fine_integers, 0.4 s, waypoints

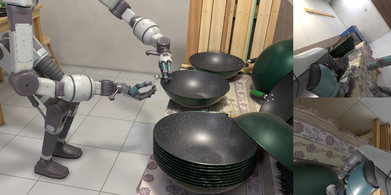R 595 67 597, 86 11 50, 40 45 -80, 28, tips 21 34 154, 30 82 155, 6 82 154. L 672 106 629, 22 -48 -85, -28 80 -53, 4, tips 28 -55 151, 29 -93 155, 7 -64 149. Base. Camera 923 -1478 1347, -20 87 -46, 97 23 2
59547,6725,59707,-6620,8714,-9349,2760,2075,3398,15359,3015,8189,15497,552,8209,15442,67227,10612,62905,-5104,28539,-8058,372,2767,-5468,15100,2852,-9334,15530,667,-6425,14892,0,0,0

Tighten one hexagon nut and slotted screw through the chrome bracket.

59527,6730,59690,-6620,8712,-9348,3867,2075,1798,15559,2715,10089,15797,652,6609,14142,67262,10614,62918,-5103,28549,-8052,0,2312,-5915,14913,2871,-9355,15531,690,-6101,14801,-10,4,1
